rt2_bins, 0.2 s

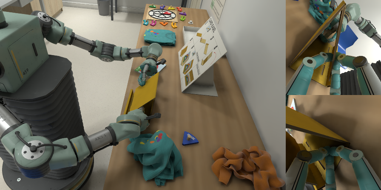R 595 -35 9, 11 77 -63, -8 -62 -78, 4, tips 0 -13 147, 5 -5 142, -7 -5 143. L 578 112 82, -6 -97 -23, -21 -21 95, 0, tips 0 9 146, 5 -4 146, -8 3 144. Base. Camera 654 -645 693, -8 74 -67, 98 16 7

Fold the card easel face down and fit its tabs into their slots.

0 128 128 128 128 128 128 255 128 129 128 127 127 127 129 127 127 127 128 127 129 124 127 230 128 128 128 128 128 128 128 128 128 128 128 128
